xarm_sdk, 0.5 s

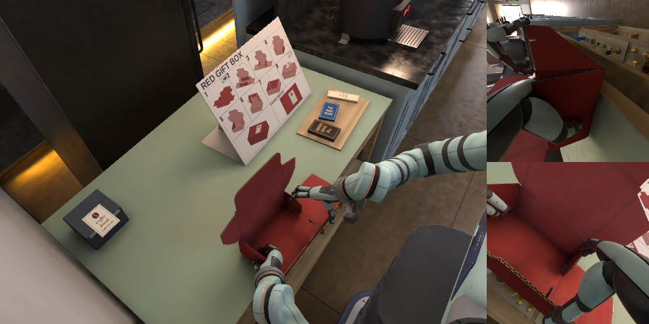R 401 -32 63, 0 17 -99, 100 -1 0, 81, tips 8 -6 102, 18 110 90, 4 109 92. L 462 147 31, 72 -1 -70, 1 100 0, 7, tips 14 -30 103, 19 -50 104, 4 -50 105. Base. Camera 237 406 853, 42 -47 -78, -80 -60 -7
right.set_servo_cartesian([400.7, -31.7, 62.7, -179.7, -9.8, 89.2])
right.set_gripper_position(850)
right.move_thumb(7.7, -6.4, 101.9)
right.move_index(17.9, 109.7, 89.7)
right.move_middle(3.6, 109.3, 91.7)
left.set_servo_cartesian([462.3, 146.7, 30.6, -179.9, 45.7, 179.6])
left.set_gripper_position(73)
left.move_thumb(13.6, -30.2, 103.2)
left.move_index(18.8, -49.6, 104.5)
left.move_middle(4.4, -49.8, 105.0)
base.move(0.0, 0.0, 0.0)

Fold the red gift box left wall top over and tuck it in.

right.set_servo_cartesian([400.3, -31.7, 60.5, -178.9, -9.9, 89.1])
right.move_thumb(7.9, -6.4, 101.9)
right.move_index(17.9, 109.8, 89.6)
right.move_middle(2.6, 106.8, 93.3)
left.set_servo_cartesian([462.9, 146.3, 15.6, -179.9, 45.6, 179.6])
left.set_gripper_position(0)
left.move_thumb(14.8, -47.7, 96.3)
left.move_index(17.4, -38.4, 100.6)
left.move_middle(3.7, -42.4, 102.7)
